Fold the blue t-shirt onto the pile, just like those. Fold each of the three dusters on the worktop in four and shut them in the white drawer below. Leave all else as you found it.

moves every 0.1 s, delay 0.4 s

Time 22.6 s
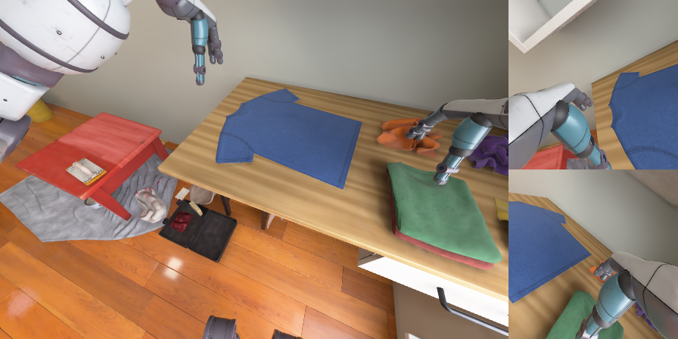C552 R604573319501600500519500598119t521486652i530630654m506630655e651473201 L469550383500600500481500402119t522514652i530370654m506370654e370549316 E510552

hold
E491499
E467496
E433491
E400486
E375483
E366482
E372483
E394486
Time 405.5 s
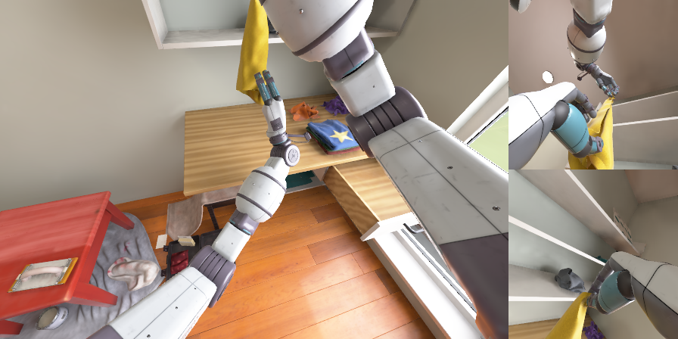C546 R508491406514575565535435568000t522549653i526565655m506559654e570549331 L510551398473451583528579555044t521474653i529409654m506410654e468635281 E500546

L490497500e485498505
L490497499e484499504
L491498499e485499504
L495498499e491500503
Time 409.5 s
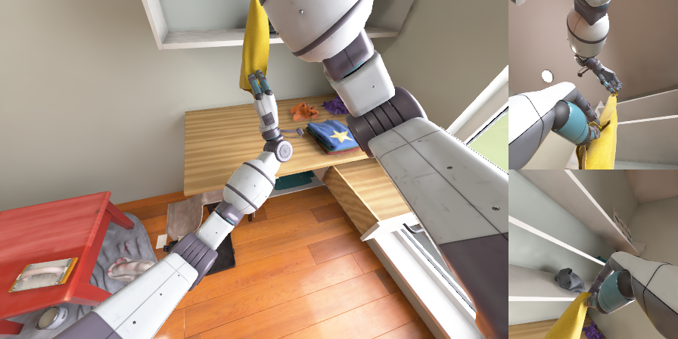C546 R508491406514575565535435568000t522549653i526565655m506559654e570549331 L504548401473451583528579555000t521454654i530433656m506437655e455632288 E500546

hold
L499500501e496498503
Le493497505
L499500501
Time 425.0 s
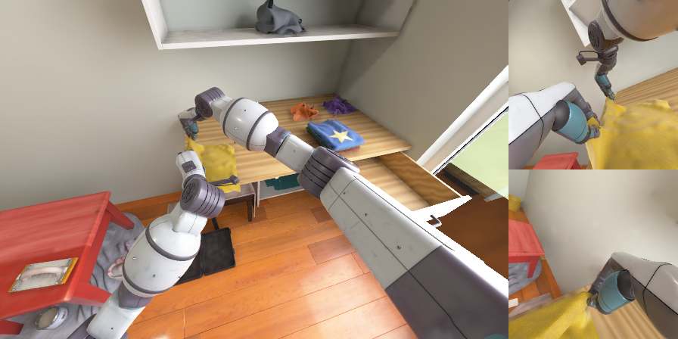C546 R431614416485598513424480562000t522549653i526566655m506560654e548582324 L445614361474580555550559437000t521452654i530435656m505440655e403646243 E500546

R519502499498499498500 L519503498502498503500
R520503499498499498500 L520505498502498504500
R520503498498499498500 L521505498502498504500
R522505498 L520506497501498504500
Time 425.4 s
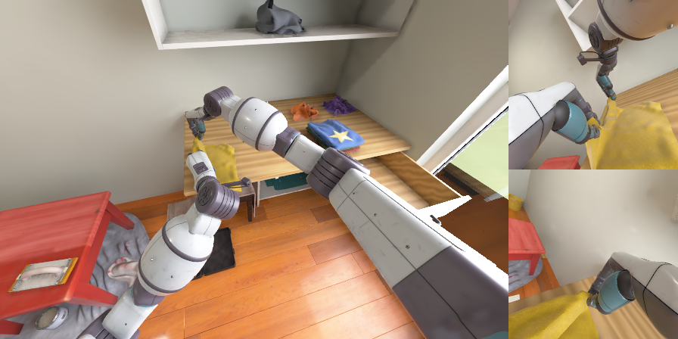C546 R439614416486598512423482561000t522549653i526566655m506560654e554583324 L452614361470577556549563439000t521452654i530435656m505440655e409648245 E500546

R520506498499500498500 L520507497501498504500
R520508498498500498500 L518508497502498504500e511502503
R517507497498499498500 L518508497502498503500e510502503
R517508497498499498500 L516508497502498503500
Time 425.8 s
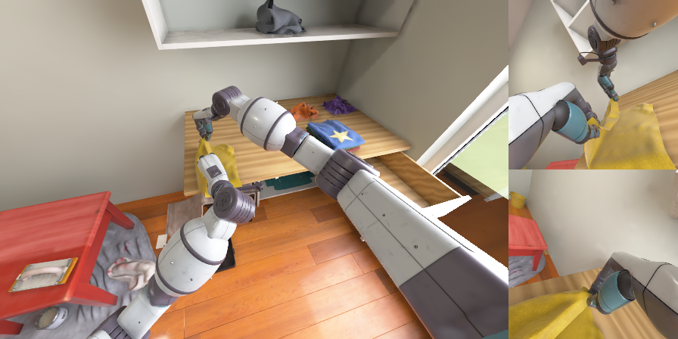C546 R448615416488599509422485561000t522549653i526566655m506560654e561583323 L460615360465574558547567443000t521452654i530435656m505440655e416649247 E500546

R516508498498499498500e512499499 L515509497501498503500
R515509499498500498500 L514510497501498503500
R513509499499500498500 L513511498501498502500
R512512498499500498500 L512512498501498502500
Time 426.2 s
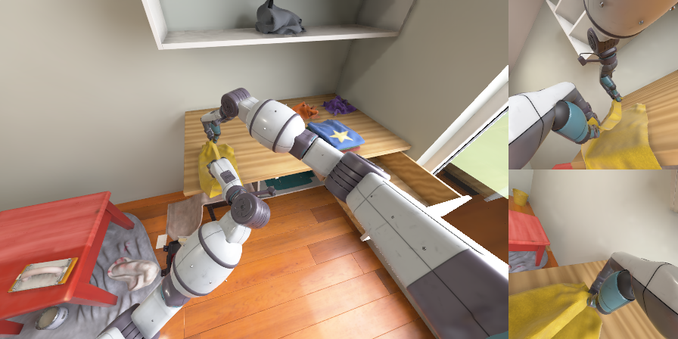C546 R456618414490599507422488561000t522549653i526566655m506560654e567585322 L468618359459570559545571446000t521452654i530435656m505440655e421650248 E500546

R511512498498500498500e503509495 L511512498500499502500
R510512498498500498500e501509495 L511511498500499502500
R508512498 L509511498501499502500
R507511499499500498500 L508510498501498502500
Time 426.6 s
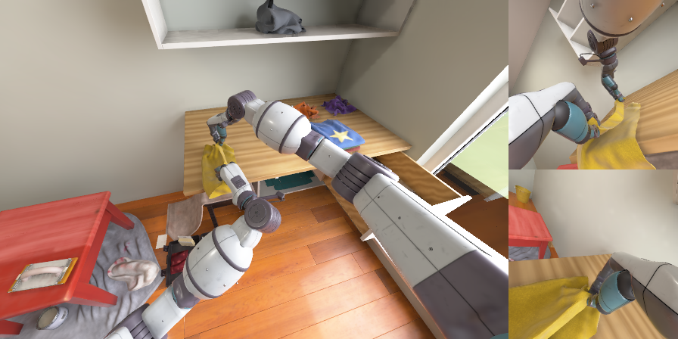C546 R462621413493600505421491561000t522549653i526566655m506560654e571585321 L473622358455567559544574449000t521452654i530435656m505440655e425651248 E500546

R506509499 L506509498
R504505499 L504505499
hold
hold
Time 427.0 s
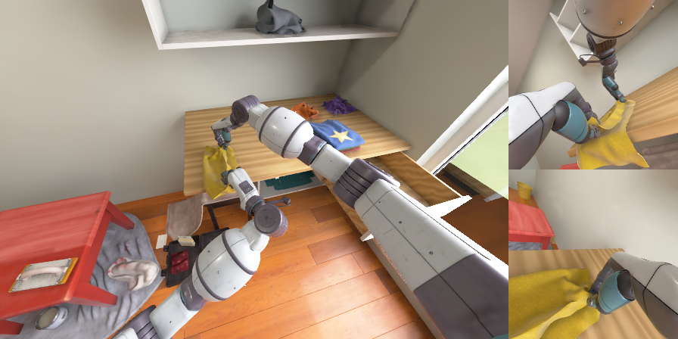C546 R467626413495600503421494561000t522549653i526566655m506560654e572589319 L478627357452565559542576450000t521452654i530435656m505440655e429652247 E500546

hold
hold
hold
R502501501 L502501500
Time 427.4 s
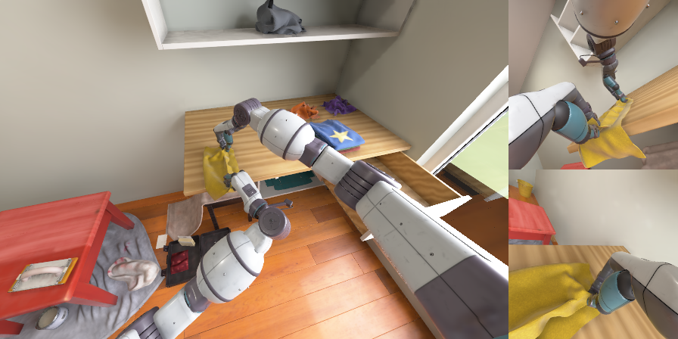C546 R468629412496600503421496561000t522549653i526566655m506560654e573589319 L479629356450564558542577451000t521452654i530435656m505440655e430652246 E500546

R503502502 L503502501501500501500
R505504503 L504503502
R505504503 L505504502501500501500
R506504503 L505504502501500501500
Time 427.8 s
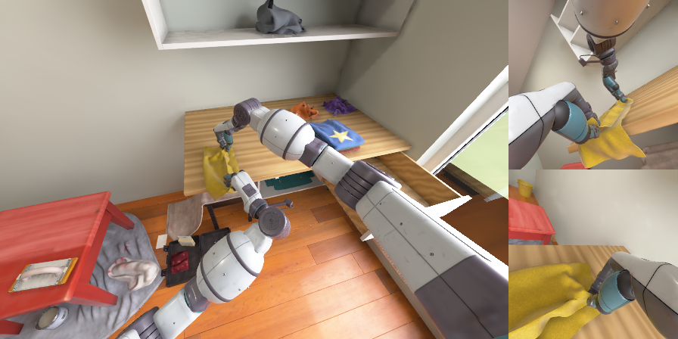C546 R468629412496600503421496561000t522549653i526566655m506560654e573589319 L479629356450564558542576451000t521452654i530435656m505440655e430652246 E500546

R506503503500499499500 L505504501501500501500
R505503502 L504503501501500501500
R503503502 L504503501
R502502501
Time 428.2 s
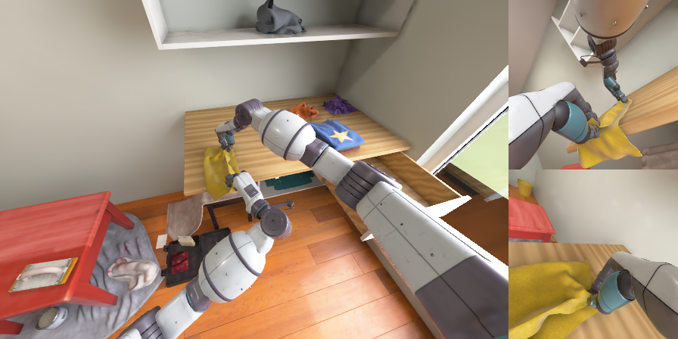C546 R470630413496600503421496561000t522549653i526566655m506560654e574590319 L481630357450563559541578452000t521452654i530435656m505440655e431653246 E500546

hold
hold
R500500500 L500500500
hold
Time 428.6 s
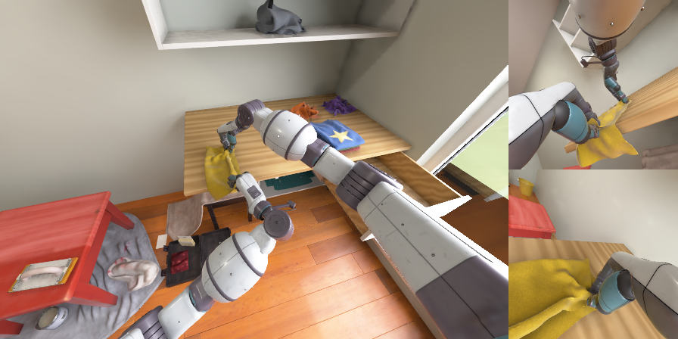C546 R472631414497600502420496560000t522549653i526566655m506560654e574590319 L483632357449562560540579453000t521452654i530435656m505440655e433653247 E500546

R500501500
hold
R500502500
hold
R500502500
hold
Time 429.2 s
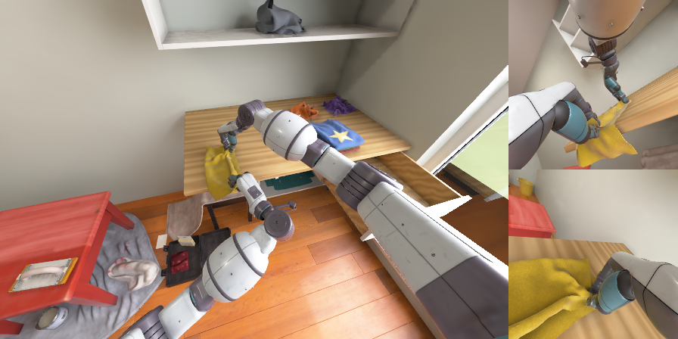C546 R472631414497600503420496560000t522549653i526566655m506560654e574590319 L483632357449562560540579453000t520452654i530435656m505440655e433653247 E500546

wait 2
Rt503525489i502481492m500494496
Rt501505496i503500498m499509499
Rt500481500i503517500m500529502
Rt500473501i503522500m500531501
Rt500471501i502519500m501522500
Rt500477500i501513500m501513499
Rt500485500m500504500
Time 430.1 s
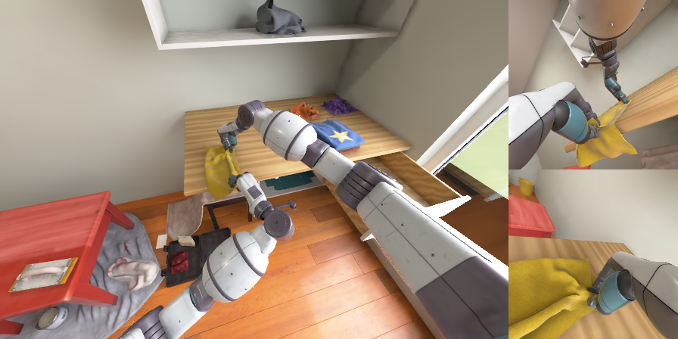C546 R472632414497600503420496560000t521549653i526567655m505562654e574590319 L483632357449562560540579453000t520452654i530435656m505440655e433653247 E500546

Rt500491500m500499500
hold
Rt500501500i500498500m500501500
Rt500511500i500494499m500499500
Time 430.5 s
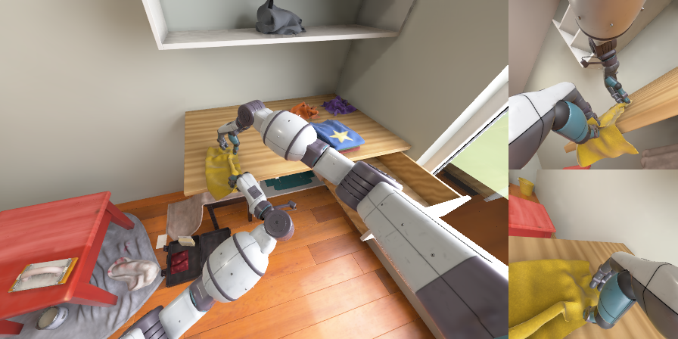C546 R472632414497600503420496560050t521522653i530590655m506594654e574590319 L483632357449562560540579453000t520452654i530435656m505440655e433653247 E500546

Rt501519499i500490498m500497499
Rt502525497i500487497m500494498
Rt501516498i500492499m500495499
Rt500505499m500496500
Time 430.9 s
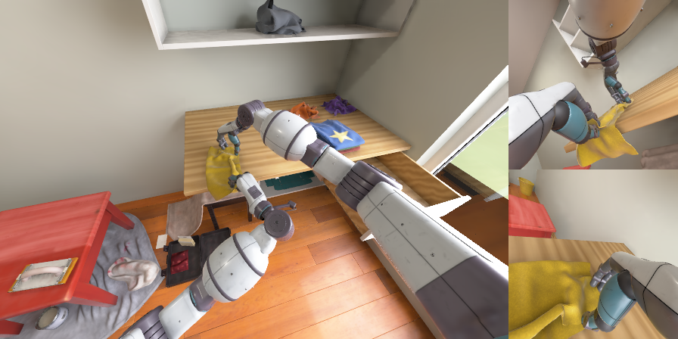C546 R472632414498600502420497560058t521515653i530593655m506594654e574590319 L483632357449562560540579453000t520452654i530435656m505440655e433653247 E500546

Rt499498501i500500501m500497501
Rt499496502
Rt499496502i500501501
Rm500498500
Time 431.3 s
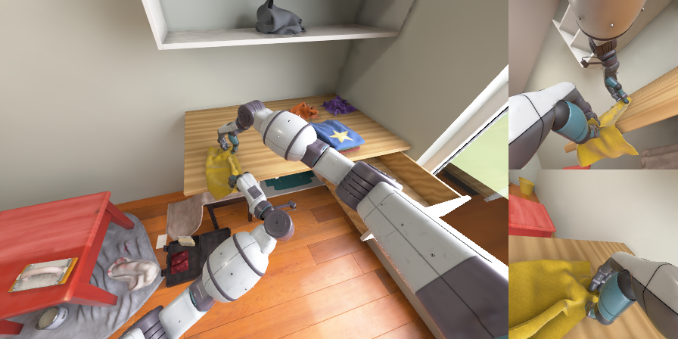C546 R472632414498600502420497560026t523538651i530579652m506589653e574590319 L483632357449562560540579453000t520452654i530435656m505440655e433653247 E500546

hold
Ri500499500
Rt500497500
hold
Rt500497501
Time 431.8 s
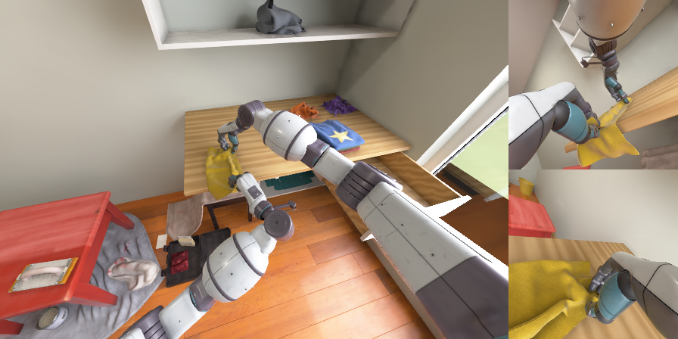C546 R472632414497600503420496560027t522536652i530580654m506585654e574590319 L483632357449562560540579453000t520452654i530435656m505440655e433653247 E500546

hold
Ri500501501
hold
Rm500499500
Ri500499500
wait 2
Rm500499501
hold
Rt500499500
Ri500499500
hold
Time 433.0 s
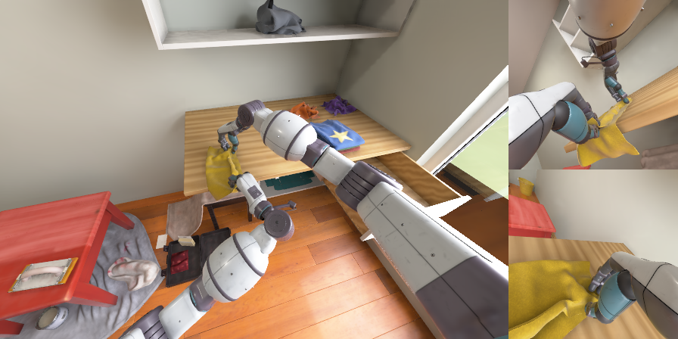C546 R472632414497600502420496560027t522535653i530580655m506584654e574590319 L483632357449562560540579453000t520452654i530435656m505440655e433653247 E500546

hold
Rt500498501i500501500
Rt500493501i500507500m500505500
Rt500486501i500515500m500512500
Rt500484501i500517500m500514500
Rt500485500
Rt500488500
Rt500491500
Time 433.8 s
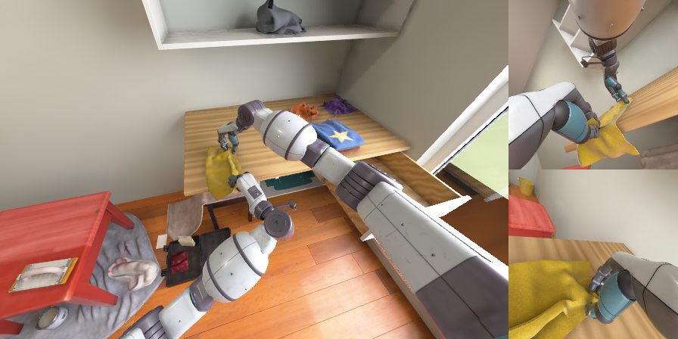C546 R472632414497600502420496560031t522533653i530583655m506586655e574590319 L483632357449562560540579453000t520452654i530435656m505440655e433653247 E500546

Rt500493500
hold
hold
Rt500498500
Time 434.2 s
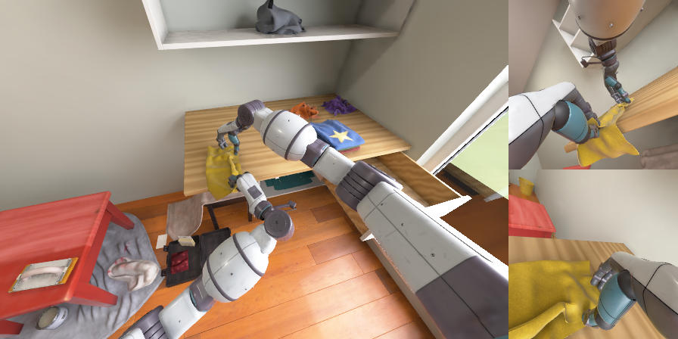C546 R472631414498600502420497560060t521518653i530598655m506598655e574590319 L483632357449562560540579453000t520452654i530435656m505440655e433653247 E500546

hold
Rt500499500
Rt501500500
hold
Rt501501500
R500501500
Rt500502500
R500502500
Rt500502500
Rt500503501
hold
R500502501t501503500
hold
Rt501503500
Rt500503500
hold
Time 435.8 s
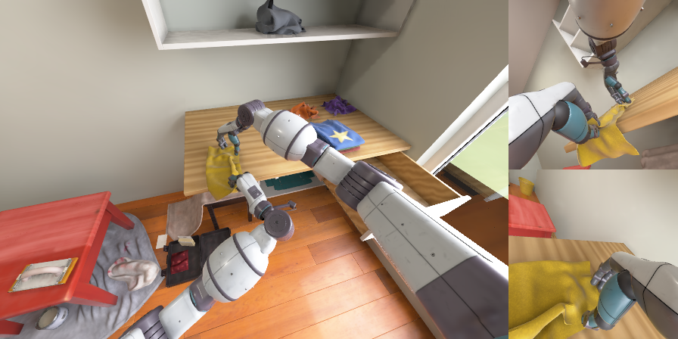C546 R472631414498600502420497560061t521517654i530598655m506598655e574590319 L483632358449562560540579453000t520452654i530435656m505440655e433653247 E500546

L501501500501500501500
L502502499502501502500
L503504498503501503500
L504505497504501503500
Rt500501500 L505505497504501503500
L505505497504502504500e493499501
L504505497504502504500
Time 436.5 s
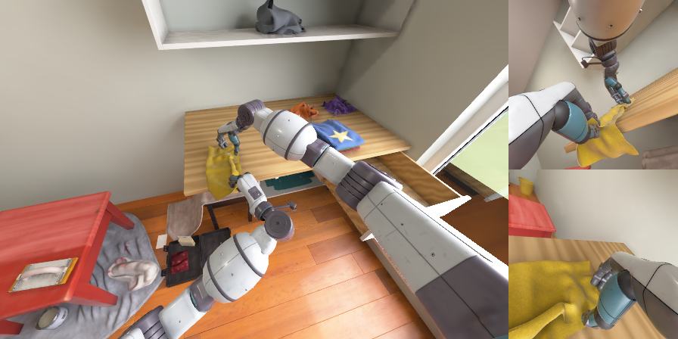C546 R472631414498600502420497560059t521518653i530598655m506598655e574590319 L483632357448560561539580454000t520452654i530435656m505440655e432653247 E500546

L503504497504501503500
L503503498502501502500
L501502499501500501500
hold
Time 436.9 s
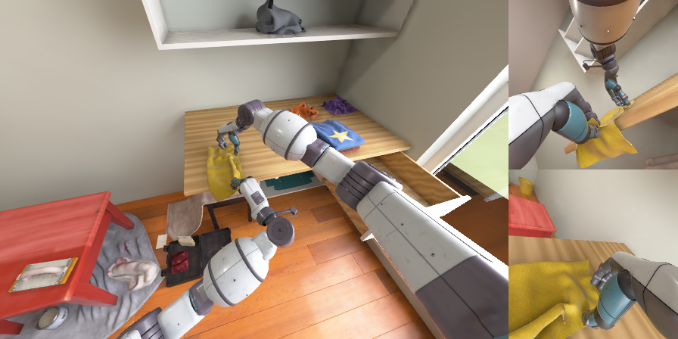C546 R472631414498600502420497560059t521518653i530598655m506598655e574590319 L485634356447554565534584458000t520452654i530435656m505440655e430653246 E500546

hold
Rt500501500 L500500501
Rt500500499
hold
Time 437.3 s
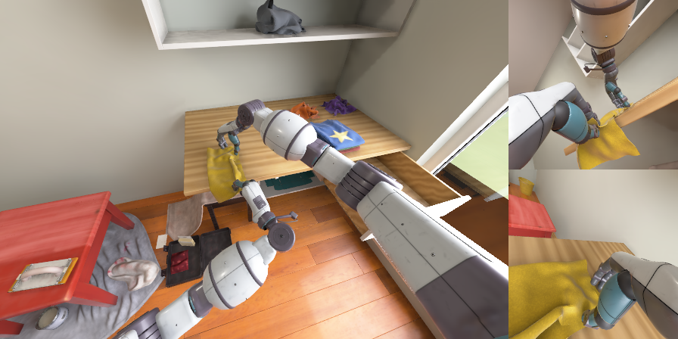C546 R472631414498600502420497560059t521518653i530598655m506598655e574590319 L486635355446550568531587461000t520452654i530435656m505440655e429652246 E500546

L500500501
hold
hold
hold
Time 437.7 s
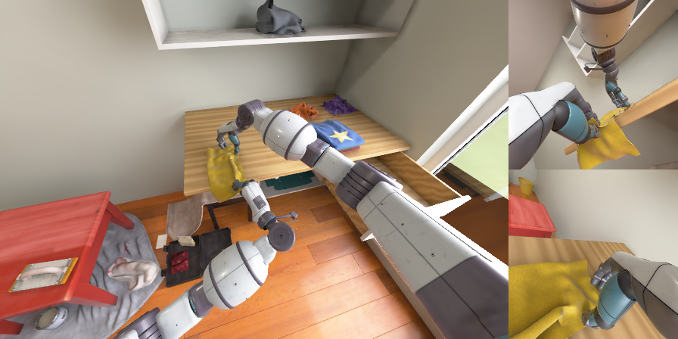C546 R472631414498600502420497560060t521518653i530598655m506598655e574590319 L486635355446550568531587461000t520452654i530435656m505440655e429652246 E500546

Rt500501501 Lm502508495
Lt503480492i499512495m501499498
Lt501505498i500490499m500484500
L501501500t501522500i500478500m499470502
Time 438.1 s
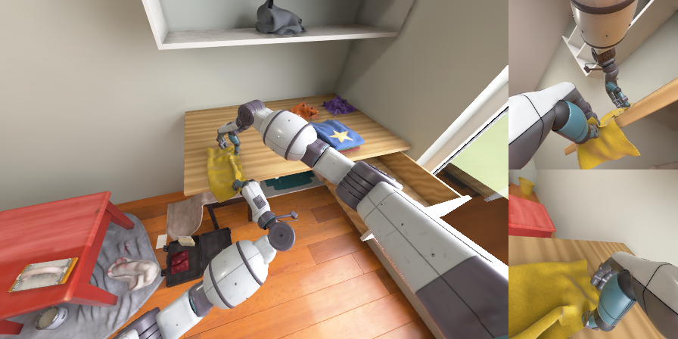C546 R472632414498600502420497560060t521518652i530598655m506598655e574590319 L486634355446550568531587461000t520452654i530435656m505440655e429652246 E500546

L501501499501500501500t501526500i500473499m500477500
Lt500519500i500482499m500485499
L500500499t500506500i500493500m500495499
L501500498i500499500m500498500
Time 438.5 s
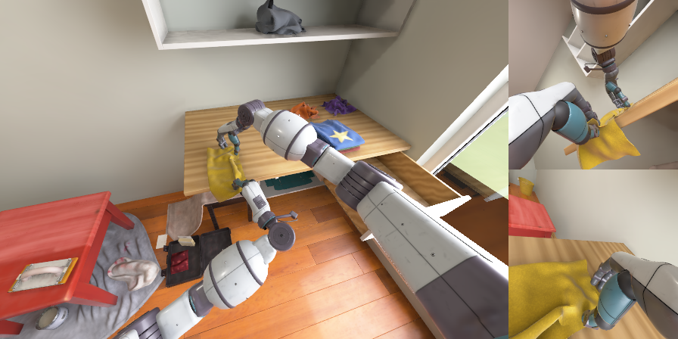C546 R472631414498600502420497560060t521518653i530598655m506598655e574590319 L486634355446550568531587461000t521451653i530434655m506434654e429652246 E500546

L502501497501501501500
L502501496502502501500
L502501494503502502500
L504502491503502503500
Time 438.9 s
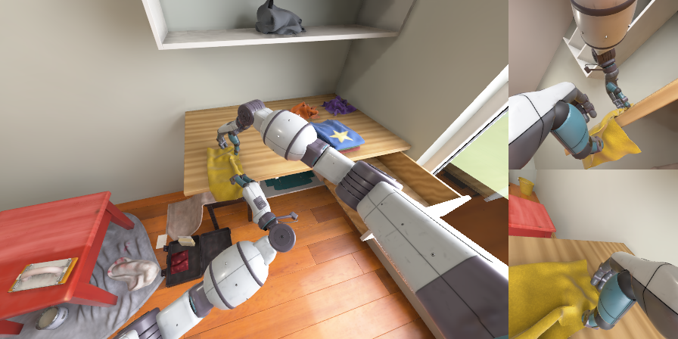C546 R472631414498600502420497560060t521518653i530598655m506598655e574590319 L486635355445549568530587462046t522476653i530409654m506409654e429652246 E500546

L505503488503502503500
L505503487503502502500e493500495
L505503486503502502500
L505502486503502502500
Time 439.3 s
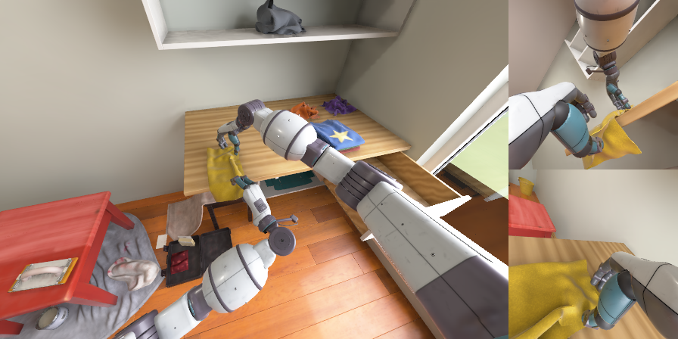C546 R472631414498600502420497560060t521518653i530598655m506598655e574590319 L487635353446546570528589464046t522475653i530409654m506409654e428653245 E500546

Rt500499500 L506502487502502502500
L505502489502502502500
L503501494
L501501498
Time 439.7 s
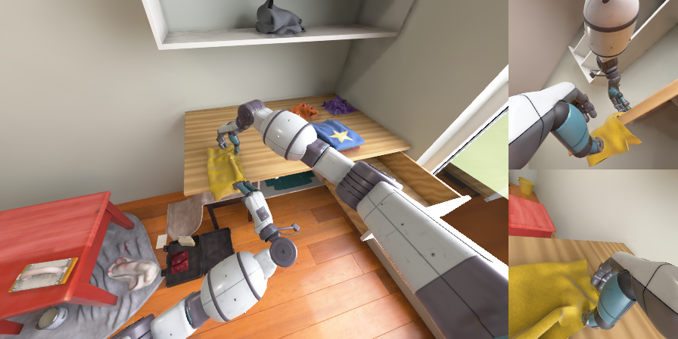C546 R472631414498600502420497560060t521518653i530598655m506598655e574590319 L489635348447541574524591467046t522475653i530409654m506409654e425653242 E500546

hold
hold
L500500500
Rt501500500
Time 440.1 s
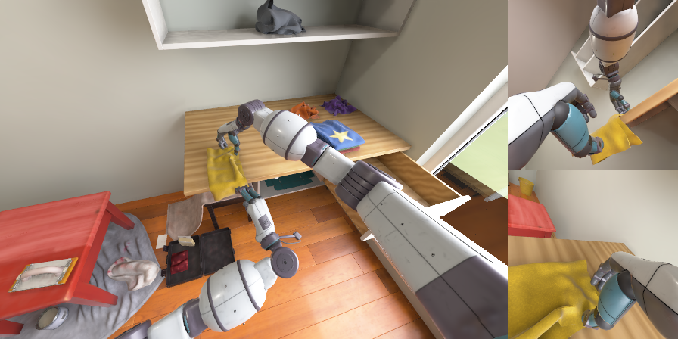C546 R472631414498600502420497560060t521518653i530598655m506598655e574590319 L491636343448537576521593469046t522475653i530409654m506409654e424653240 E500546

R500502500t500499500i500501500m500501500 Lt500501500i500499500m500499500
R501497500501500502500t500495500i500505500m500505500 L498501499501501500500t500504500i500495500m500495500
R501492499502500503500t500494500i500505500 L496501498502503500500t500508500i500492500m500492500
R502487499502500503500t500494500 L495501497502504501500t500510500i500490500m500490500
